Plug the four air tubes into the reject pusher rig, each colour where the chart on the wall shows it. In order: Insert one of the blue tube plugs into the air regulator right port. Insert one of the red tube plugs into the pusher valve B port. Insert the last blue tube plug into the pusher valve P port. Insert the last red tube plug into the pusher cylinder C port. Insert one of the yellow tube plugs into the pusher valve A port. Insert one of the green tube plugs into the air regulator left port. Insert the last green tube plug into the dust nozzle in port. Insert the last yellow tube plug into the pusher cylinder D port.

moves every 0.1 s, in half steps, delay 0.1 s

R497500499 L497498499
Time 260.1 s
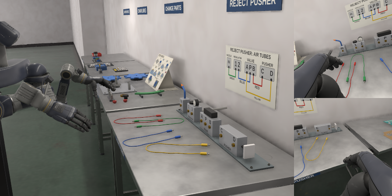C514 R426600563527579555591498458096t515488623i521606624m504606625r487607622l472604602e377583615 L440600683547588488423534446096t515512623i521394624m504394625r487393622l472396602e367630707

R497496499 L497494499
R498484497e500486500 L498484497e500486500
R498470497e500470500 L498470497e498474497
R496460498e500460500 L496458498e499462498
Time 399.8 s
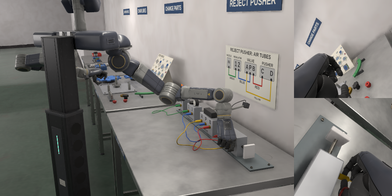C514 R584641579494594534510534406000t514537605i518557607m506545563r490543556l478542551e527593639 L422604792539579547428558461011t517471606i517435607m506457574r490460566l478461560e315558727

R480500493
R472500491501498497500
R462500490504496484500
R454500487509492472500
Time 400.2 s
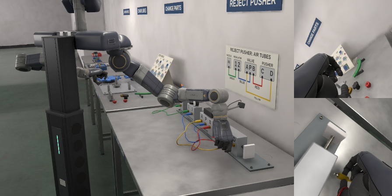C514 R579641578496594534515534407000t515537605i518557607m506545563r490543556l478542551e524595640 L422604792538579547428558461011t517471606i517435607m506457574r490460566l478461560e315558727

R454500487509490467500
R460500486507490468500
R469498490504494475500
R476498491503496485500e485510506
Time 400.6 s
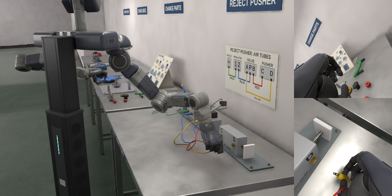C514 R571641575515591539530534411000t516537605i518557607m506545563r490543556l478542551e517603643 L422604792539579547428558461011t517471606i517435607m506457574r490460566l478461560e315558727

R486500492502498492500e497502502
R494500494
hold
hold
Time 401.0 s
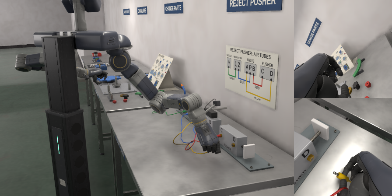C514 R569641575520589540533532411000t517537605i518557607m506545563r490543556l478542551e515605644 L422604792538579547428558461011t517471606i517435607m506457574r490460566l478461560e315558727

R496500489488490503500
R494500481474478503500
R493502476466468506500
R491506473461464509500
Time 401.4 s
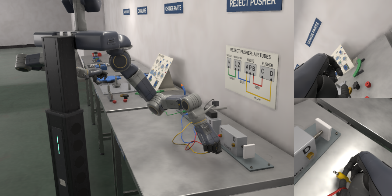C514 R568642572512596527546518413000t519536605i519557607m506545563r490543556l478542551e510608645 L422604792538579547428558461011t517471606i517435607m506457574r490460566l478461560e315558727

R489514469462464510500
R488522468465466511500
R488532468475474509500
R488542470485484506500
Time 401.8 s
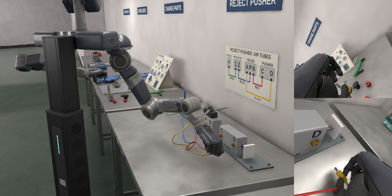C514 R567646569502600505564502424000t524536605i519556607m506545563r490543556l478542551e504612644 L422605793538579547428558461011t517471606i517435607m506457574r490460566l478461560e315558726

R487542473
R488534475
R487522477
hold
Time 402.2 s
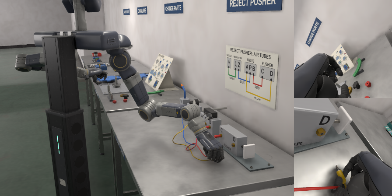C514 R567652568500600500568500427000t528536605i519554607m506545563r490543556l478542551e500614644 L422605793539579547429558461011t517471606i517435607m506457574r490460566l478461560e315558726

hold
hold
R500502496t493526482i505478483
hold
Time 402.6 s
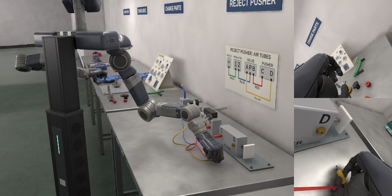C514 R567652568500600500568500426000t529536605i519554607m506545563r490543556l478542551e500614644 L422605793539579547428558461011t517471606i517435607m506457574r490460566l478461560e315558726

hold
hold
hold
R501500497500500500500
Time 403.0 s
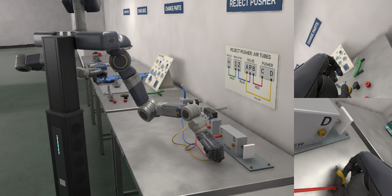C514 R568652568500600500568500426000t528536605i519555607m506545563r490543556l478542551e500614644 L422605792539579547428558461011t517471606i517435607m506457574r490460566l478461560e315558727

hold
hold
hold
hold
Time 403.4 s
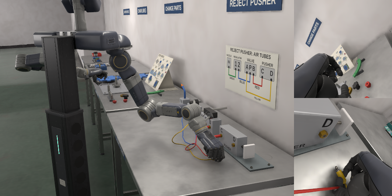C514 R568652569500600499568499426000t526536606i519555608m506545563r490543556l478542551e499614644 L422604792539579547428558461011t517471606i517435607m506457574r490460566l478461560e315558727

R499500498500500500500
hold
hold
Rt497526482i506476481
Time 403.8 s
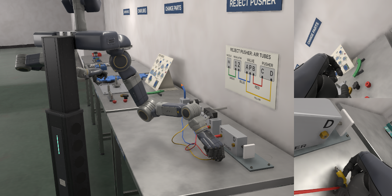C514 R568651569501600499568499426000t525536606i519555608m506545563r490543556l478542551e499615645 L422604792539579547428558461011t517471606i517435607m506457574r490460566l478461560e315558727

Ri506477481
Rt496518490i504484488m500499503r500499502l500499501
Rt495504498i501499496m500499506r500498506l501498505
Rt495494501i499509499m500499509r501496507
Rt495492501i499509499m500499507r500498507
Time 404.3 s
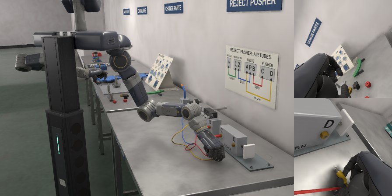C514 R568651569501600499568499427001t524535606i518558608m506544567r490541560l478540554e499615645 L422604792539579547428558461011t517471606i517435607m506457574r490460566l478461560e315558727

Rt494492501i499509500m500500505l500500502
Rt492496499i499503500r500501503l500500502
Ri500500501m500500502
R495504491t496503498i500499500l501499503
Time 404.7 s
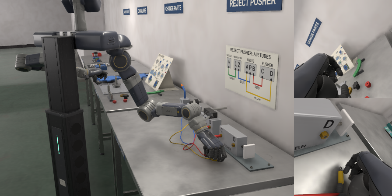C514 R569651569501600499568499426015t519525607i517566607m506544573r490540565l478540557e499615645 L422604792539579547428558461011t517471606i517435607m506457574r490460566l478461560e315558727

R487512477501494502500t499510496i501494497m500500499r500500499l501499500
R480516465503490501500t499503498i500498499m499500500r500500501l500499501
R482514469501490502500t497507498i501495499m500500498r500500498l500500499
R486512476501490502500t494508498i501496499m500500497r500500497l500501498
